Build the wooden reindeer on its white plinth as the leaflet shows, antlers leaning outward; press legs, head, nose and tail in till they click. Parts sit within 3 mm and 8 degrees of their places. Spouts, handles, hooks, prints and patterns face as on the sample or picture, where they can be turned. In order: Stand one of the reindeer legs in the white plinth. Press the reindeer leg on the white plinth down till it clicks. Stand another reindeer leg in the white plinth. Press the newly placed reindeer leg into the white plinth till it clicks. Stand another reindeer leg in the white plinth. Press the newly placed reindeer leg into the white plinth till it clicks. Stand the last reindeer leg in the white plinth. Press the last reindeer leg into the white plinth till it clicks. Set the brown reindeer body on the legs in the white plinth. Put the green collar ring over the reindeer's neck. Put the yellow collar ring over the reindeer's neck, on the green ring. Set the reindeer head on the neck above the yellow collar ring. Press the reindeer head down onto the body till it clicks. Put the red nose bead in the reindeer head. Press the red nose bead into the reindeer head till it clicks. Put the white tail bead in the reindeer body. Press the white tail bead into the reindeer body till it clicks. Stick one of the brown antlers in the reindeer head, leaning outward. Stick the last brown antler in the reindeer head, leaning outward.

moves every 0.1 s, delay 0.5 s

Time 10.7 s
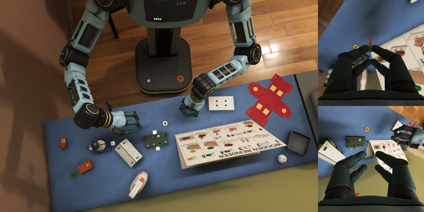C580 R483726270564577495571444544019t519482632i519517631m481517631r481483631e416716338 L541754289485594469590500457003t519508631i519489631m481494630r481506630e600731349

hold
hold
hold
hold
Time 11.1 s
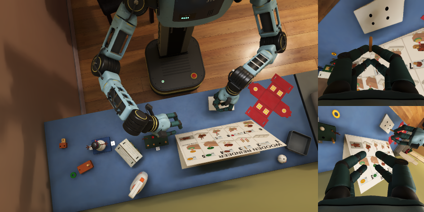C580 R522726269563577503565445552019t519483632i519517631m481517631r481483631e450716328 L577754295488594467595501468003t519508631i519489631m481494630r481506630e631731364

hold
hold
hold
hold
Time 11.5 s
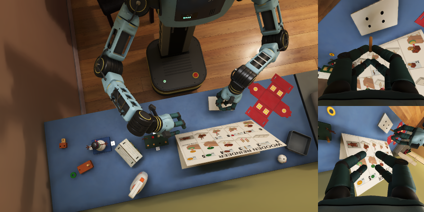C580 R521726269564577503564444552019t519483632i519517631m481517631r481483631e451716328 L576753295489594467595500468003t519508631i519489631m481494630r481506630e632731364

L499502502
L499506504499501501500
L498512505499501502500
L497518505498501502500
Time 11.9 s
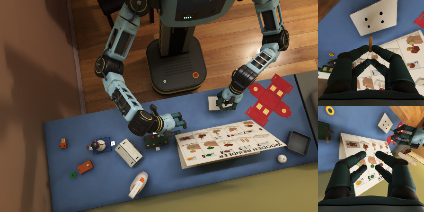C580 R522726269564577503565444552019t519483632i519517631m481517631r481483631e451716327 L577753295489594467595500468003t519508631i519489631m481494630r481506630e632731364

L497522504
L498523503
L499519502
L500514501
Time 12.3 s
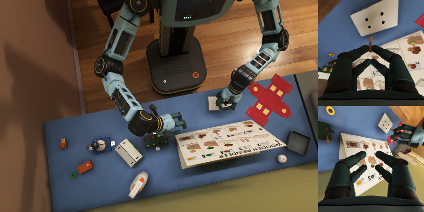C580 R522726269564577503565444552019t519483632i519517631m481517631r481483631e451716328 L577755296488594467595501468003t519508631i519489631m481494630r481506630e633732366

hold
L501503501
hold
hold
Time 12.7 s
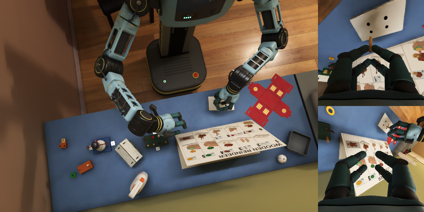C580 R522726269564577503565444552019t519483632i519517631m481517631r481483631e451716328 L576763297487593466594501467003t519508631i519489631m481494630r481506630e633734369

hold
hold
hold
L500500501500500501500
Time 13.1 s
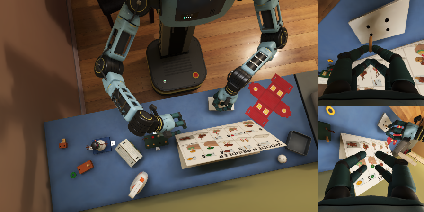C580 R522726269564577503565444552019t519483632i519517631m481517631r481483631e451716328 L576765297487593466594501467003t519508631i519489631m481494630r481506630e633735370

L500502501
L501504501
L501506501
L501507501
L500507501
L500507501
L500506501
L500505501
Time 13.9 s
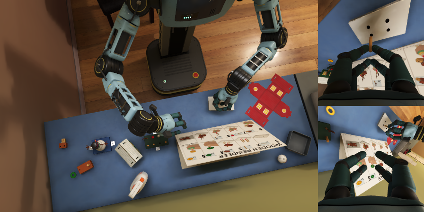C580 R522726269564577503565444552019t519483632i519517631m481517631r481483631e451716328 L576766297486593466594502467003t519508631i519489631m481494630r481506630e633735370

L500504501
hold
L501502500
hold
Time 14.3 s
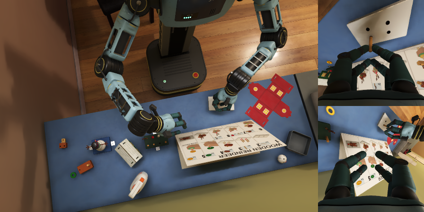C580 R522726269564577503565444552019t519483632i519517631m481517631r481483631e451716328 L576768297486593466594502467003t519508631i519489631m481494630r481506630e633736371

hold
hold
L500501501
Lt500493497i500515493
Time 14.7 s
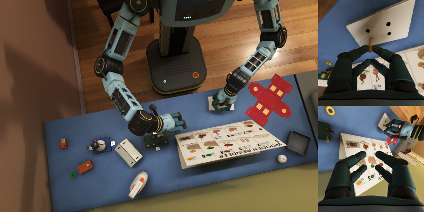C580 R522726269564577503565444552019t519483632i519517631m481517631r481483631e451716328 L576770297486593466594502467003t518508631i519489631m481494630r481506630e633736371

hold
hold
Lt500496498i500507497m500506497r500494497
L500500501t500499500i500499500m500499500r500499500
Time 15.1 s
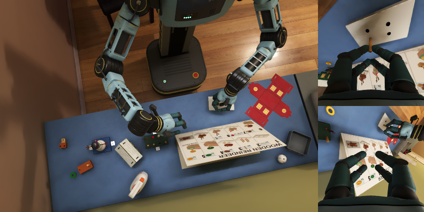C580 R522726269564577503565444552019t519483632i519517631m481517631r481483631e451716327 L576770297486593466594502467003t518508631i519489631m481494630r481506630e633736371

L500497501t500502500i500497500m500498500r500502500
L500493501t500504500i500496500m500496500r500504500
L500488500t500507500i500494500m500493500r500508500
L500486501m500493500r500508500
